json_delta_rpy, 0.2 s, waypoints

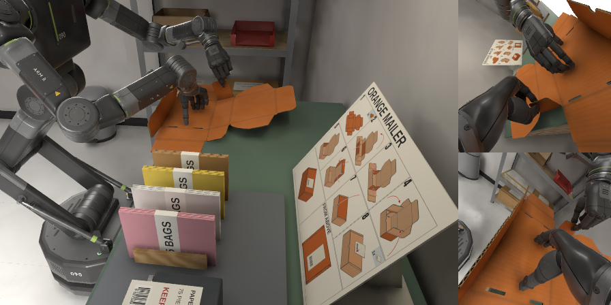R 463 -23 835, 1 2 -100, 9 100 2, 95, tips 15 -9 124, 21 101 125, 5 102 125, -12 102 122, -28 101 104. L 557 116 892, 37 -4 -93, -21 97 -12, 0, tips 14 -41 122, 17 -52 123, 7 -45 63, -10 -42 56, -22 -41 51. Base. Camera 699 -1024 1370, -8 82 -56, 99 11 1

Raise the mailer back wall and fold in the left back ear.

{"right": {"position": {"x": -1.2, "y": -4.0, "z": -11.1}, "rotation": {"roll": -1.5, "pitch": 0.7, "yaw": -0.3}, "grip": 0.97, "thumb": {"thumb_x": 0.9, "thumb_y": 2.1, "thumb_z": 0.1}, "index": {"index_x": 0.0, "index_y": 0.7, "index_z": 0.1}, "middle": {"middle_x": -1.1, "middle_y": -2.2, "middle_z": 1.4}, "ring": {"ring_x": -0.1, "ring_y": 0.7, "ring_z": 0.0}, "little": {"little_x": -0.1, "little_y": 1.1, "little_z": 0.0}}, "left": {"position": {"x": -17.3, "y": -2.1, "z": -0.8}, "rotation": {"roll": 1.3, "pitch": -2.8, "yaw": 0.5}, "thumb": {"thumb_x": 5.6, "thumb_y": -27.2, "thumb_z": -14.0}, "index": {"index_x": 6.3, "index_y": 26.7, "index_z": -16.3}, "middle": {"middle_x": -0.1, "middle_y": 0.3, "middle_z": 0.7}, "ring": {"ring_x": -0.2, "ring_y": -0.3, "ring_z": -0.4}, "little": {"little_x": 0.4, "little_y": 0.0, "little_z": 0.1}}, "base": {"forward": 0.0, "left": -0.2, "turn_left": 0.0}}
